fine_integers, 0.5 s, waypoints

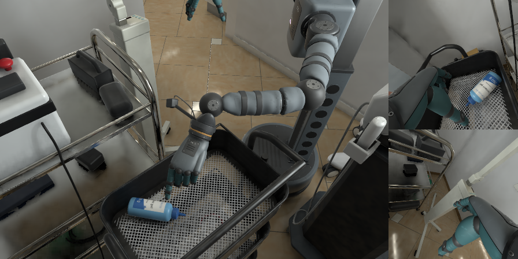R 434 81 1053, 0 0 -100, 100 0 0, 96, tips 15 -12 123, 21 106 124, 4 106 125, -13 107 122, -28 104 102. L 459 639 892, 12 18 -98, -33 -92 -21, 72, tips 15 12 123, 15 -106 124, 6 -44 75, -10 -40 67, -21 -39 60. Camera 373 1037 1580, 7 -64 -76, -99 -11 0
43378,8113,105314,-22236,-22183,44,9600,1492,-1201,12307,2112,10563,12425,393,10632,12533,-1256,10667,12163,-2816,10435,10224,45919,63945,89203,-28908,5182,-1337,7183,1512,1229,12299,1537,-10556,12376,598,-4353,7455,-1001,-4005,6665,-2090,-3867,5997

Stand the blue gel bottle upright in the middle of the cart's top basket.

43417,8124,105292,-22236,-22181,25,9600,1492,-1200,12307,2112,10562,12425,393,10631,12533,-1256,10666,12164,-2816,10434,10224,47020,66201,82123,-28972,1407,-1588,4248,1530,-779,12480,1542,-8440,12559,619,-4386,7384,-1012,-4006,6678,-2056,-3856,6004
